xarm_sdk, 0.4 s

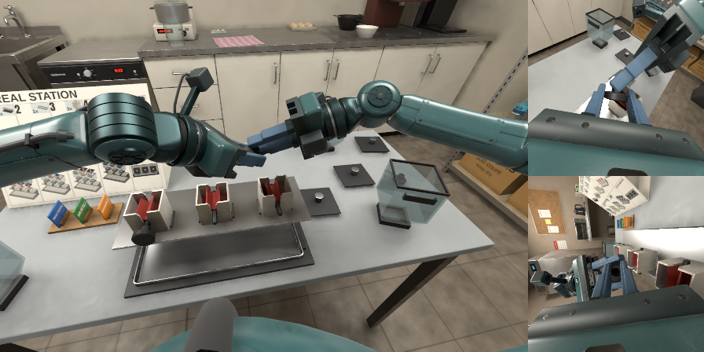R 447 -64 252, 12 93 -35, 20 -37 -91, 17. L 439 -50 240, 43 -70 -57, -85 -52 0, 36. Base. Camera 112 -15 484, 73 -13 -67, -18 -98 0
right.set_servo_cartesian([447.0, -63.7, 252.2, -111.2, -13.4, -2.2])
right.set_gripper_position(128)
left.set_servo_cartesian([438.9, -50.0, 240.4, -179.8, -55.3, -58.5])
left.set_gripper_position(281)
base.move(0.0, 0.0, 0.0)

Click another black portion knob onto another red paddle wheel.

right.set_servo_cartesian([447.4, -64.1, 252.2, -111.1, -13.4, -2.3])
right.set_gripper_position(229)
left.set_servo_cartesian([438.1, -48.8, 240.4, -179.8, -55.3, -58.5])
left.set_gripper_position(1)
base.move(0.0, 0.3, 0.0)
